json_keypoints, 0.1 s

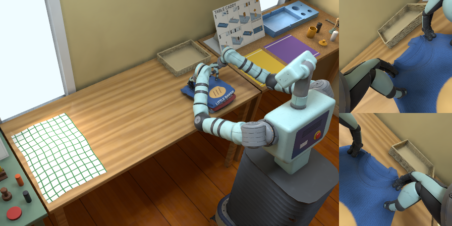R 651 -72 67, -21 11 -97, 98 8 -20, 41, tips 12 12 105, 18 65 105, 3 66 105. L 629 75 66, -20 -14 -97, -98 -8 21, 40, tips 13 -13 105, 18 -65 105, 3 -66 105. Base. Camera -445 1174 1491, 52 -44 -73, -60 -80 6
{"right": {"points": [676.3, -84.8, 183.9, 621.3, -74.3, 73.5, 680.8, -69.6, 61.1], "thumb": [12.4, 12.3, 104.8], "index": [18.0, 65.5, 105.5], "middle": [3.5, 66.3, 105.3]}, "left": {"points": [653.2, 91.1, 183.0, 600.1, 72.6, 72.8, 658.9, 77.1, 60.2], "thumb": [12.6, -12.9, 104.6], "index": [17.6, -65.4, 105.3], "middle": [3.3, -66.1, 105.2]}, "base": [0.0, 0.0, 0.000]}

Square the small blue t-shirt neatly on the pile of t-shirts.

{"right": {"points": [676.1, -84.6, 195.9, 624.0, -73.8, 84.9, 677.5, -69.6, 73.7], "thumb": [12.4, 16.2, 104.8], "index": [18.0, 62.4, 105.5], "middle": [3.5, 63.4, 105.3]}, "left": {"points": [653.5, 91.9, 193.9, 601.6, 73.5, 83.5, 657.7, 77.8, 71.4], "thumb": [12.6, -16.3, 104.5], "index": [17.7, -63.3, 105.3], "middle": [3.3, -63.9, 105.3]}, "base": [0.1, -0.1, 0.000]}
